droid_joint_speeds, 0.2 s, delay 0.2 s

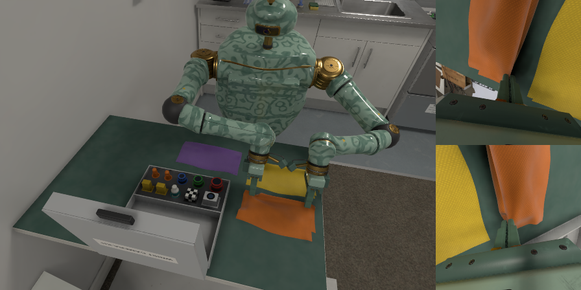R joints 104 12 -101 103 -145 99 -21, 526 -6 24, 37 -4 -93, 92 -9 37, 2. L joints 76 44 -66 116 88 -109 3, 550 182 24, 38 -4 -93, -92 10 -38, 2. Torso joints 202. Base. Camera 1121 -64 798, -72 -8 -69, -13 99 1

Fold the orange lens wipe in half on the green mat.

[0.00, 0.00, 0.00, 0.00, 0.00, 0.00, 0.00, 1.00, 0.00, 0.00, 0.00, 0.01, 0.00, 0.00, 0.01, 1.00, 0.000, 0.000, 0.000, 0.00]
